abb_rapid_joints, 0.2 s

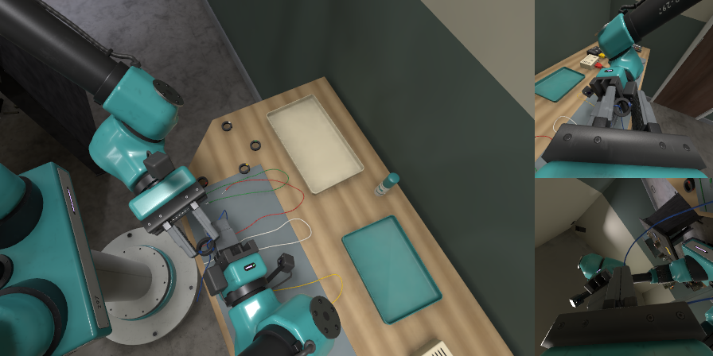R joints 14 28 107 63 84 161, 496 -205 206, -2 100 -6, -45 -6 -89, 0. L joints -32 35 109 111 40 35, 472 -224 259, 22 -96 -18, -97 -23 3, 28. Camera 528 -335 686, 16 34 -93, 89 -45 -1
T_ROB_R: MoveAbsJ [13.9,27.6,106.9,63.1,83.8,161.0], vmax, fine, tool0;
T_ROB_R: g_MoveTo 0.0;
T_ROB_L: MoveAbsJ [-31.9,35.5,109.2,111.2,39.7,34.9], vmax, fine, tool0;
T_ROB_L: g_MoveTo 27.8;

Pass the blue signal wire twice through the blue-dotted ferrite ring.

T_ROB_R: MoveAbsJ [13.8,27.6,107.1,63.1,83.4,160.7], vmax, fine, tool0;
T_ROB_L: MoveAbsJ [-31.9,35.6,109.0,111.3,40.0,34.9], vmax, fine, tool0;
T_ROB_L: g_MoveTo 1.0;
